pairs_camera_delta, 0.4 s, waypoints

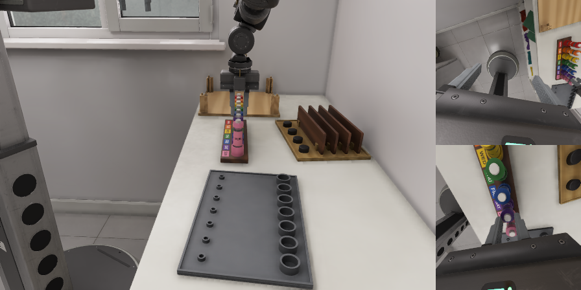R 64 -103 1003, 0 91 42, 100 3 -6, 26. L -295 -492 1182, 0 91 42, 85 22 -47, 110. Camera 473, 0 -91 -42

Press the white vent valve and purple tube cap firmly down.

R: position x=-1 y=+5 z=+2 rotation rx=+0.0 ry=-0.1 rz=+0.1 | L: position x=+0 y=+0 z=+0
